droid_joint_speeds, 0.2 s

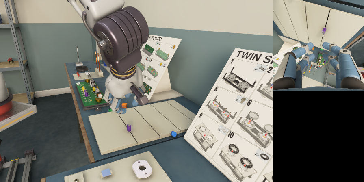R joints 93 34 105 36 64 97, 402 -492 110, 54 22 -82, -74 59 -33, 23, tips 19 -21 146, 18 18 146, -18 19 147, -18 -19 146. Torso joints 361. Base. Camera -45 -692 339, 87 32 -37, 35 -94 0

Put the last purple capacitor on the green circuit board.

[-0.35, -0.01, -0.14, -0.76, -0.19, 1.41, 0.81, 0.000, 0.001, 0.006, 0.000, 0.024, 0.007, 0.000, 0.025, 0.007, 0.000, -0.025, 0.006, 0.000, 0.000, 0.000, 0.00]
